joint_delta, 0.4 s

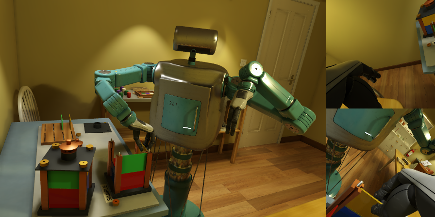R joints 93 19 -92 71 130 -78 -87, 464 -24 949, -5 9 -99, -67 73 10, 0, tips 15 38 124, 24 50 125, 6 53 125. L joints 61 66 -18 143 76 -108 58, 379 285 1100, 0 0 -100, -100 0 0, 96, tips 15 12 123, 21 -106 124, 4 -106 125. Torso joints 289. Base. Camera 1226 361 1384, -88 -37 -29, -42 90 11

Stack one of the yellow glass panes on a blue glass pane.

R506501504503502496506500t500498500i500503500m500502500 B500500500
